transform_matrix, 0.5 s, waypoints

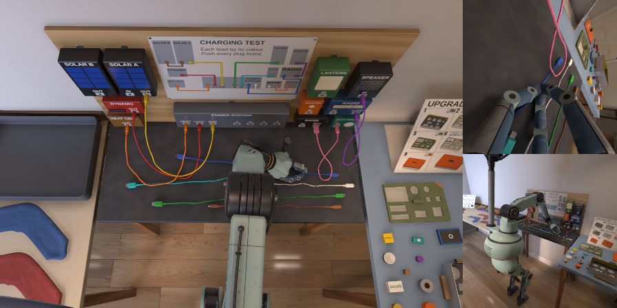R 543 -187 776, 3 -81 -59, -86 -31 40, 0, tips 0 -6 148, 7 5 149, -7 5 148. Base. Camera 172 38 1877, 35 3 -94, 10 -100 1
matrix: 0.506 -0.862 0.026 0.543 -0.495 -0.315 -0.810 -0.187 0.707 0.397 -0.585 0.776; gripper: 0.000; thumb: 0.000 -0.006 0.148; index: 0.007 0.005 0.149; middle: -0.007 0.005 0.148
base: 0.000 0.000 0.000

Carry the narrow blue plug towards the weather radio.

matrix: 0.507 -0.861 0.027 0.558 -0.494 -0.317 -0.810 -0.141 0.706 0.397 -0.586 0.774; gripper: 0.003; thumb: 0.000 0.008 0.141; index: -0.012 -0.006 0.138; middle: 0.009 -0.005 0.138
